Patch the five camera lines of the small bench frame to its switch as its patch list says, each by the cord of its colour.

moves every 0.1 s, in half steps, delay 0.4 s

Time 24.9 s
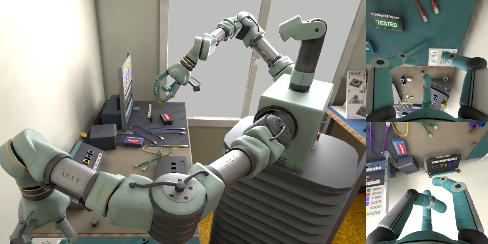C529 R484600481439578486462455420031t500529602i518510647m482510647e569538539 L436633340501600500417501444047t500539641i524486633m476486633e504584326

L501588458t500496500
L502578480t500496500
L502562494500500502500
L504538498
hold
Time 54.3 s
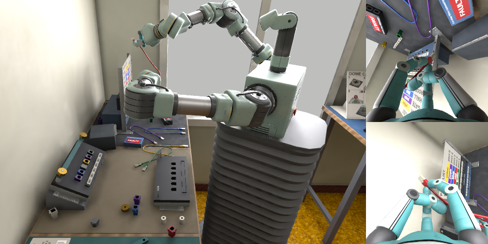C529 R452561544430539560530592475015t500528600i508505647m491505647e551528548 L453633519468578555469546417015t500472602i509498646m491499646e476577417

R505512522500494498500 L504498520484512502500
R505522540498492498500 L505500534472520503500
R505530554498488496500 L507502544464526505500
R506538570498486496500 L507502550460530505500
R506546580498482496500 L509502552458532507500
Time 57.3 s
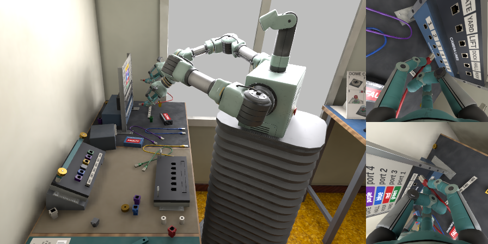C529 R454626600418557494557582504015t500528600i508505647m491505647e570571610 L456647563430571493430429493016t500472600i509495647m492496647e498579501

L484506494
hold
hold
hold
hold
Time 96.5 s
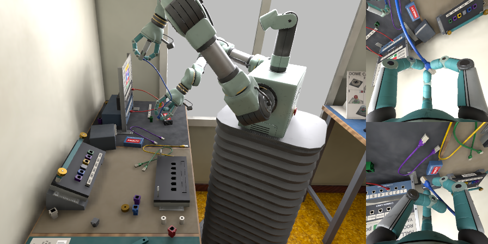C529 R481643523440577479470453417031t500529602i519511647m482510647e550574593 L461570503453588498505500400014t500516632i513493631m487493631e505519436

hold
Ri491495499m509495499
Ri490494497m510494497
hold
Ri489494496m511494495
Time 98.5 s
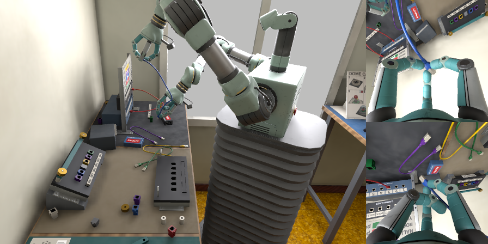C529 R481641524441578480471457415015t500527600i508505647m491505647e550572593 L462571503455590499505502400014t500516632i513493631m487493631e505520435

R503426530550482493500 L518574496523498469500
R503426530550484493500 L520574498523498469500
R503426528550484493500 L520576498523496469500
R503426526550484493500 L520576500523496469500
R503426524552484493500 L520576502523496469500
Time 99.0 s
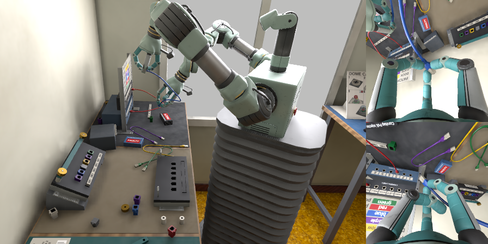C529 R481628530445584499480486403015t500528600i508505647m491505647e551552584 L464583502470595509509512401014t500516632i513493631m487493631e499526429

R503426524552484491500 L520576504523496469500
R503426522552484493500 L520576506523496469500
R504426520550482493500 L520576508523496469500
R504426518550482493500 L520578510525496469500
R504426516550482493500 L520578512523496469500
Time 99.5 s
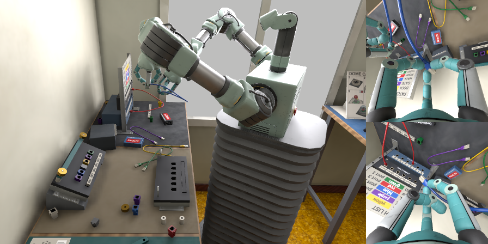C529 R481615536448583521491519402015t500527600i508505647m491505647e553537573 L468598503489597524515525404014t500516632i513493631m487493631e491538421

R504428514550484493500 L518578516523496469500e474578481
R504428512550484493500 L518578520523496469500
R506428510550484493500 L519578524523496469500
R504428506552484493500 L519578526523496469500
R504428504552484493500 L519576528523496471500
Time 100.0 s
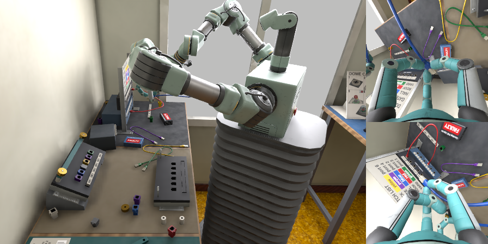C529 R481601540448575542504550414015t500528600i508505647m491505647e556528563 L472614505507592538524536410014t500516632i513493631m487493631e484553414

R504430502552484493500 L519576528523496471500
R506430502550484493500 L519574528523496471500
R506430502550484493500 L517568526521496473500
R506432502548484493500 L515558522517496478500
R506442502540486495500 L512546518514498484500
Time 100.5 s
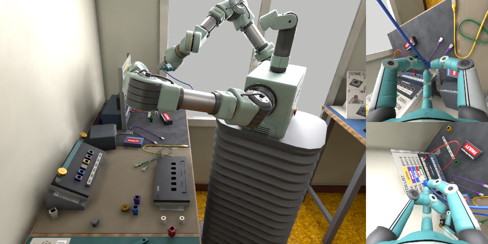C529 R481587542446560559515576436015t500527600i508505647m491505647e559521552 L475629510524582552534543416014t500516632i513493631m487493631e480568412

R506454502532490495500 L510532512510498488500
R506470502520494498500 L508518508
hold
hold
hold
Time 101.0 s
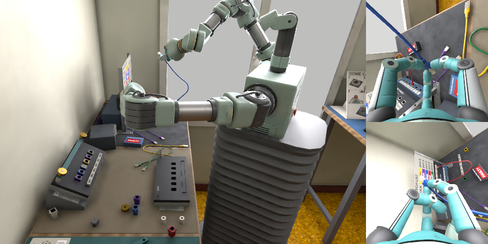C529 R481574542442543569524590465015t500528600i508505647m491505647e562517544 L478641514535570562543547423014t500516632i512493631m487494631e477583412

Lt500494496i498504498m501503499
hold
hold
hold
hold
hold
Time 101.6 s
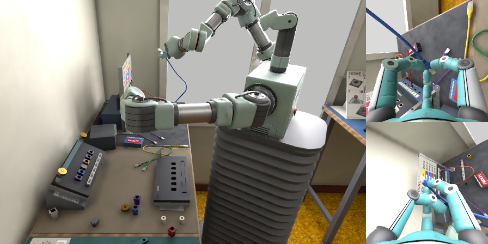C529 R482572543441539571526592471015t500527600i508505647m491505647e563516543 L478643515536568564544548424014t500516631i512493631m487494631e477586412

hold
Lt500509504i503498499m497498499
Lt500511507i506496504m494496504
Lt500511507i506496504m495495504
Lt500511505i504497503m496497503
Lt500508502i500500502m501500502
Lt500507501i497502501m503502501
Lt500505500m503502501
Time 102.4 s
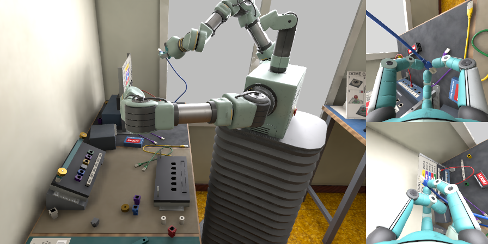C529 R482572543441539571526592471015t500527600i508505647m491505647e563516543 L478643515536568564544548424022t500522635i514492631m485492632e477586412

Lt500505499i498502501m502501501
Lt500505499i499501502m501500502
Lt500504499i500500502m500500502
Lt500502499i501499502m499500502
Li501499502m498499502
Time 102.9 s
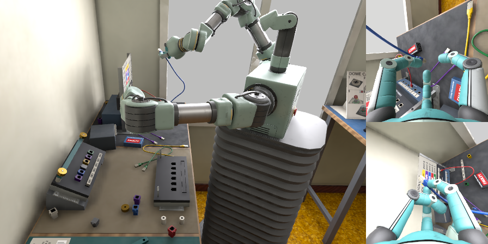C529 R482572543441539571526592471015t500527600i508505647m491505647e563516543 L478643515536568564544548424032t500535640i516491635m484491636e477586412

Li501499502m498499502
Li502499502m498499502
Li502499502m499499502
Li502499502m499499502
Li502499502m498499502
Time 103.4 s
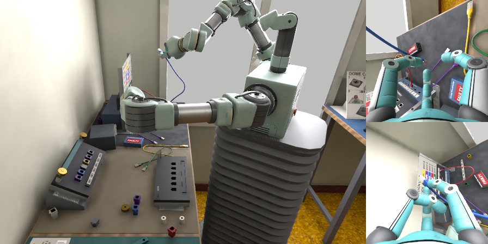C529 R482572543441539571526592471015t500527600i508505647m491505647e563516543 L478643515536568564544548424036t500540638i516491638m484491639e477586412

Lt500502502i502499502m498499502
L500492496t500503503i502499502m498499502
L494480486t500504504i502499502m498499502e504486490
L489468476500502506500t500504504i502499502m498499502
L491458468500506516500t500504503i502499502m498499502
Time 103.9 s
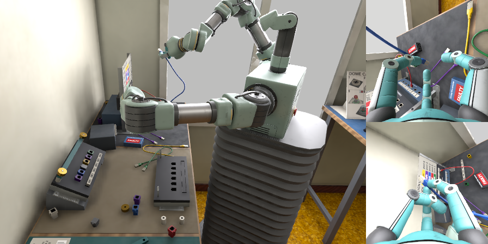C529 R482572543441539571526592471015t500527600i508505647m491505647e563516543 L478643515536568564544548424040t500540638i519489641m481489642e477586412

L497456470499510528500t500505503i502499502m498499502
L508462480499512538500t500506503i502499502m498499502
L514470492497514544500t500505502i502499502
L520478500497516546500t500505501
L522482503497518546500
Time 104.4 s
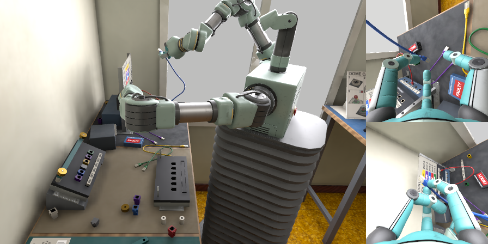C529 R482572543441539571526592471015t500527600i508505647m491505647e563516543 L477639512535569563543549424049t500546644i522487644m478487645e478583409

L522484503497518548500
L522486503497518548500
L522486503497516548500
L520488506497516548500
L520490508497516546500
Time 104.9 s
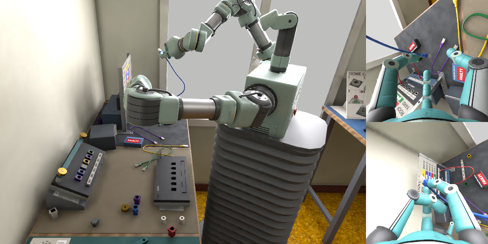C529 R482572543441539571526592471015t500527600i508505647m491505647e563516543 L478634509521577560521556420058t500554646i525486647m476486647e480576406

L518492510497516548500e498474520
L520494510497518548500e497480522
L518496510497518548500e497480526
L518496510497518546500
L516496510499516544500
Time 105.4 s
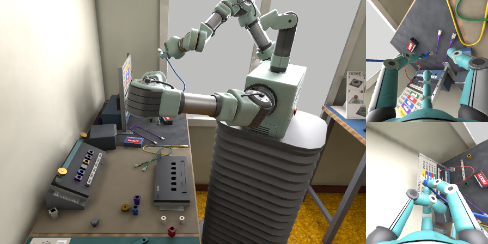C529 R482572542441539571526592471015t500527600i508505647m491505647e563516543 L481632510502582557493557418058t500554646i525486647m476486647e481570408

L516494510499512538500
L512496506501508528500
L510496504500506518500
hold
hold
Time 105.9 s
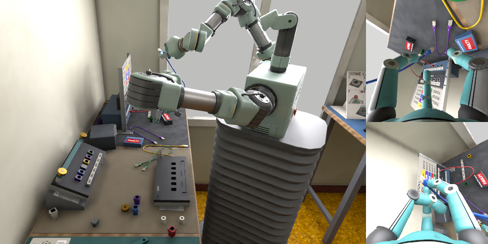C529 R482572543441539571526592471015t500527600i508505647m491505647e563516543 L483632512483581556467549419058t500554646i525486647m476486647e480566412

hold
hold
Lt500489500
Lt500496503
Lt500493502
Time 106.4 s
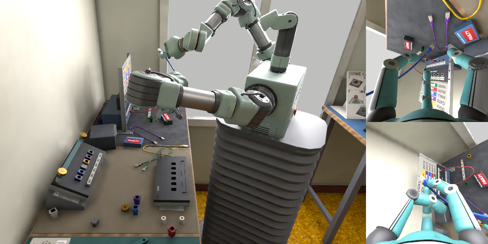C529 R482572543441539571526592471015t500527600i508505647m491505647e563516543 L484632512475578557458544421058t500554646i525486647m476486647e479567414

Lt500485498
Lt500485498
Lt500485497
Lt500486496
Lt500486495
Lt500487495
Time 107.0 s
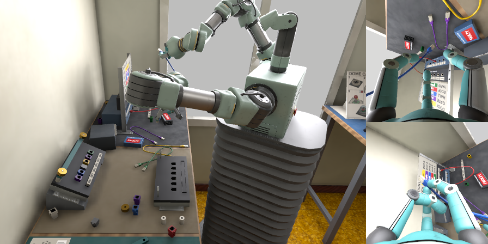C529 R482572543441539571526592471015t500528600i508505647m491505647e563516543 L484632512475578557458544421051t500544648i525486647m476486647e479567414

Lt500487494
Lt500489494
Lt500490495
Lt500491496
Lt500492497
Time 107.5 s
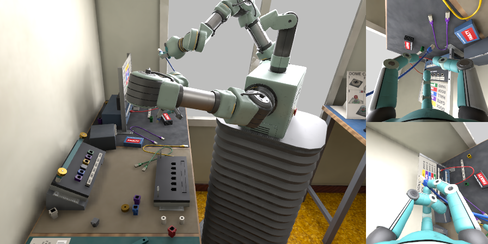C529 R482572543441539571526592471015t500527600i508505647m491505647e563516543 L484632512475578557458544421035t500520642i525486647m476486647e479567414

L502500502t500484490
L498510506t500484490
L492524510502502498500t500485490
L486538514t500487490
L482548516502504498500t500487485
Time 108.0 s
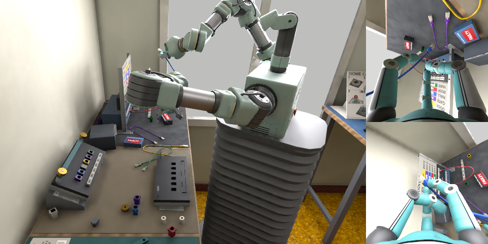C529 R482572543441539571526592471015t500528600i508505647m491505647e563516543 L484632512475578557458544421025t500504634i525486647m476486647e479567414

L484546520t500487481
L487542522502502500500t500491486
L493532522t500496492
L494526520
L498516514
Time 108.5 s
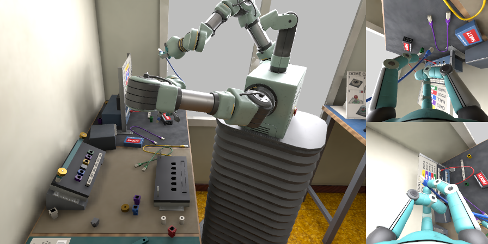C529 R482572543441539571526592471015t500527600i508505647m491505647e563516543 L482637514477578558457545422035t500481617i525486647m476486647e478571415

hold
hold
hold
hold
Li493504502m507504502
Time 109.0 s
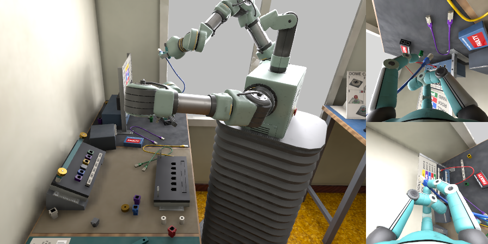C529 R482572543441539571526592471015t500528600i508505647m491505647e563516543 L480644518477578559457546423041t500472603i525486647m476486647e476577419

hold
Li492505500m508505500
Li489506498m511506498
Li488507497m511507497
Li489506497m511506497
Li490506496m510505496
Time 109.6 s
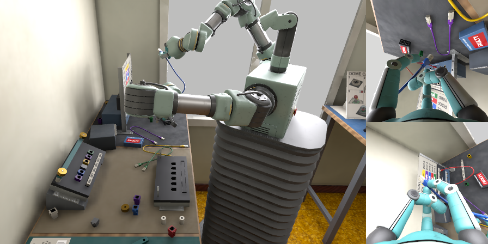C529 R482572543441539571526592471015t500527600i508505647m491505647e563516543 L480644518477577559457546423034t500472603i521488649m480488649e476577419

Li487506493m512506494
Li485506492
Lt500500499i483504490
Lt500500498i482501490
Li480499490m512501495
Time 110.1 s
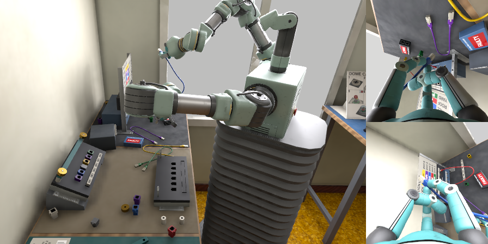C529 R482572543441539571526592471015t500528600i508505647m491505647e563516543 L480644518477577559457546423017t500472603i510496647m490496647e476577419

Li480498490
hold
hold
hold
Lt500500499i508495501m495497500
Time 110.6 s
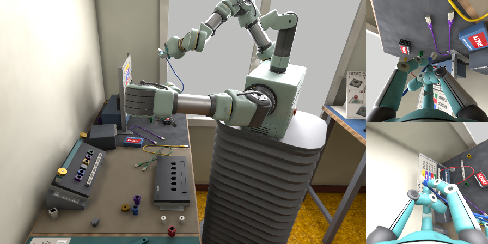C529 R482572543441539571526592471015t500527600i508505647m491505647e563516543 L480644518477577559457546423015t500472601i506498645m489499647e476577419

Li507496500m493496500
Lt500500499i507497500
Li508497500m493495500
Li509496501m498495499
Lt500500501i507497502m501496500
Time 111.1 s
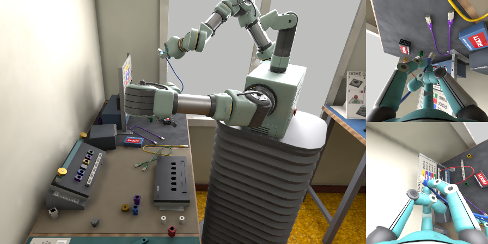C529 R482572543441539571526592471015t500528600i508505647m491505647e563516543 L480644518477577559457546423017t500472601i505495645m487498647e476577419

Li504499502m502497500
Lt500500502
Li500501500
hold
hold
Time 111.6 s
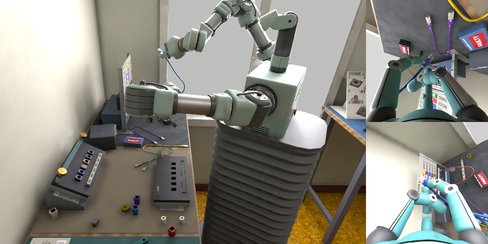C529 R482572543441539571526592471015t500527600i508505647m491505647e563516543 L480644518477577559457546423031t500472600i517489646m480491647e476577419

L504496498
L504496498500500502500
hold
L502496498
hold
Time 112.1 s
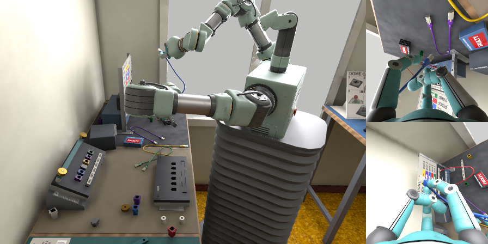C529 R482572543441539571526592471015t500528600i508505647m491505647e563516543 L480644518477577559457546423031t500472602i518489647m481490647e476577419

hold
hold
Li492504501m508504500
Li492504500m509505499
Li491505499m510505499
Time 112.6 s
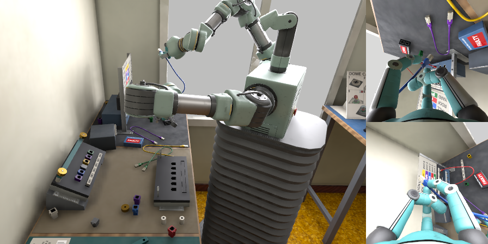C529 R482572543441539571526592471015t500527600i508505647m491505647e563516543 L480644518477577559456546423031t500472602i518489646m481490647e476577419

Li490506497m510505497
hold
Li488506495m512506495
Li486506493m514505493
Lt500500498i484505491m516504491
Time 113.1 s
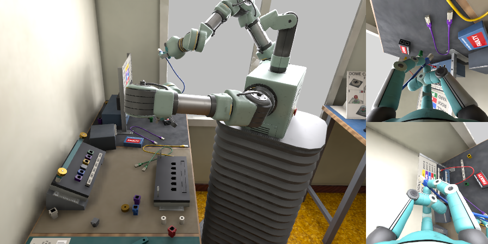C529 R482572543441539571526592471015t500528600i508505647m491505647e563516543 L479644518477577559456546423019t500472602i511494647m490494647e476577418

Li482502490m518502490
Li480500490m520499490
Li480498490m520498490
hold
hold
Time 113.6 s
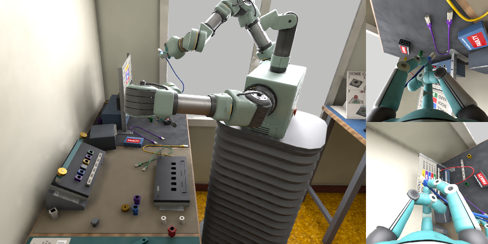C529 R482572543441539571526592471015t500527600i508505647m491505647e563516543 L479644518477577559456546423015t500472601i509499646m492499646e476577418

hold
R502502512498498500500 L500488508494506502500
R499506526498496500500 L494478514486510504500
R493516544498492498500 L487464526474518507500
R489522562498490498500 L481454534466522509500
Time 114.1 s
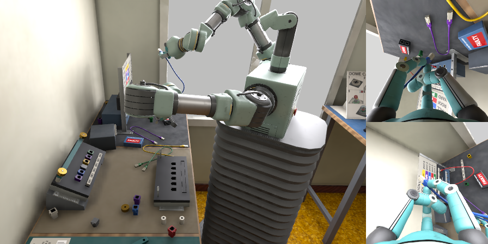C529 R482572543441539571526592471015t500528600i508505647m491505647e563516543 L479644518477577559456546423016t500472600i509495647m492496646e476577418

R486530578498488496500 L477448541462526509500
R482534590498486496500 L477446541460528511500
R480538596498484496500 L477446541458528513500
R478542601498482496500 L477448541458528515500
R478542603496482496500 L479452541460528517500
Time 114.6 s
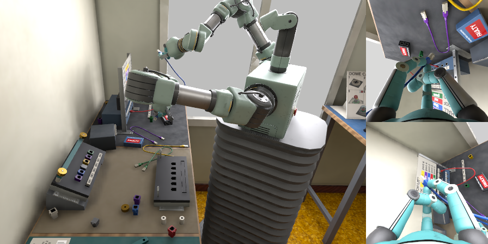C529 R480574549439540568528592471015t500527600i508505647m491505647e563517549 L477640521479583551448534422016t500472600i509495647m492496646e476569425

R478542605496482496500 L479456541460528517500
R479542607496482496500 L479460541460528519500
R478544605498482496500 L479462541462528521500
R476548601498480496500 L479468541463528523500
R472554593496478496500 L479472541465528525500
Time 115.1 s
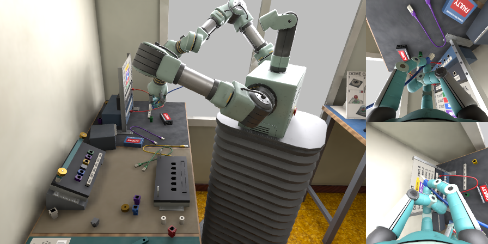C529 R475582567433543560533590473015t500528600i508505647m491505647e563526571 L472631528479593531432509427016t500472600i509495647m492496646e480553442

R466566579496474494500 L479478539465528527500e532488593
R460576565494470492500 L479482539467528527500e532494589
R457584553494466492500 L477486539467528529500
R455588547494464492500 L477490537469528529500
R457586543494464492500 L477494537469528531500
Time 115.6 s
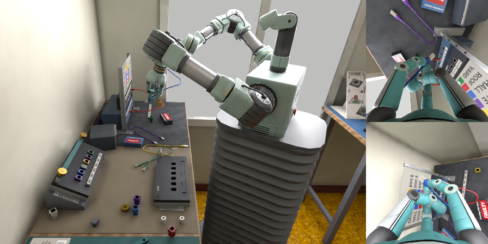C529 R469592586427547550540588475015t500527600i508505647m491505647e568540592 L467625535470595512420481442016t500472600i509495647m492496646e486548459

R459582541496466492500 L479498537471528531500
R463570537496470494500 L479500537471530533500
R469558531496474494500 L477504535473530535500
R477542523498480496500 L477508535475530535500
R484528514498486498500 L477514533477528537500
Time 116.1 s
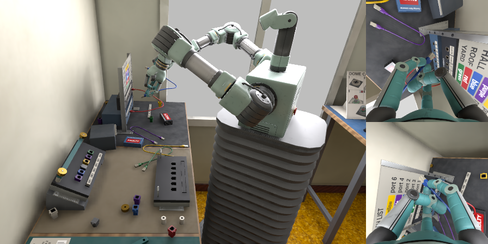C529 R460609597421553531550585481015t500528600i508505647m491505647e569556604 L462623543453588499417456465016t500472600i509494647m492496646e492547475

R492516506 L475530531479526533500
L473552525483522528500e495574540
R500500498 L472572517488516520500e483588528
L474584507e476592519
L476588501e470598507
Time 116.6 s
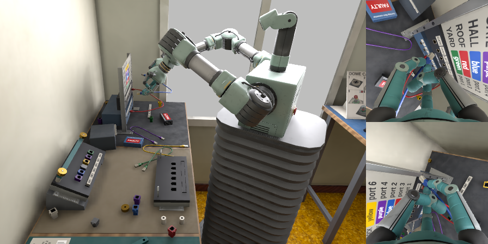C529 R455619602419556518555583487015t500527600i508505647m491505647e568564607 L456624550434575495426434490016t500472600i509494647m492496646e497550487

L478586497e472596503
L476584495
L478580497500500500500
L478574503
L484566510
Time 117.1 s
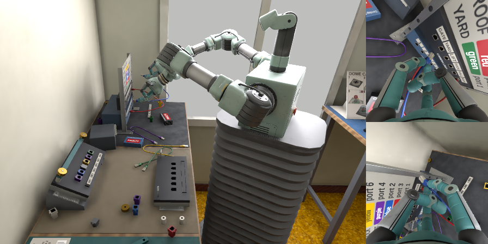C529 R454620602419556517555583488015t500528600i508505647m491505647e568565607 L451638553426567496433426501016t500472600i509494647m492496646e495564492

L490554510e502568512
R502498496 L496544508e500566508
L498528500
L500514496
hold
